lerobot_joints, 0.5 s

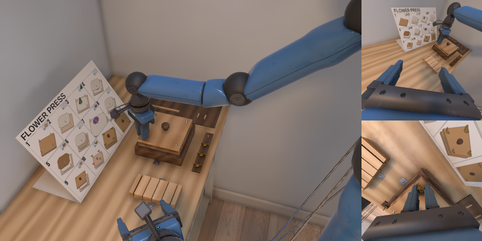R joints -3 39 50 0 -89 126, 655 -189 897, 0 0 -100, 83 -55 0, 19. L joints 26 -7 127 55 -91 125, 473 206 1072, 61 -61 -50, -71 -71 0, 94. Torso joints 759. Base. Camera 265 556 1757, 23 -68 -69, -95 -31 0
{"right_j1.pos": -2.6, "right_j2.pos": 39.2, "right_j3.pos": 49.5, "right_j4.pos": 0.2, "right_j5.pos": -88.6, "right_j6.pos": 126.2, "right_grip.pos": 20, "left_j1.pos": 26.4, "left_j2.pos": -7.1, "left_j3.pos": 127.1, "left_j4.pos": 55.2, "left_j5.pos": -90.9, "left_j6.pos": 125.0, "left_grip.pos": 100, "t1.pos": 758.7, "forward.pos": 0.0, "left.pos": 0.0, "turn_left.pos": 0.0}

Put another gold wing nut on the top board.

{"right_j1.pos": -2.6, "right_j2.pos": 39.2, "right_j3.pos": 49.6, "right_j4.pos": 0.2, "right_j5.pos": -89.0, "right_j6.pos": 126.8, "right_grip.pos": 49, "left_j1.pos": 26.4, "left_j2.pos": -7.1, "left_j3.pos": 127.1, "left_j4.pos": 55.2, "left_j5.pos": -90.9, "left_j6.pos": 124.9, "left_grip.pos": 100, "t1.pos": 758.7, "forward.pos": 0.0, "left.pos": -0.1, "turn_left.pos": 0.0}
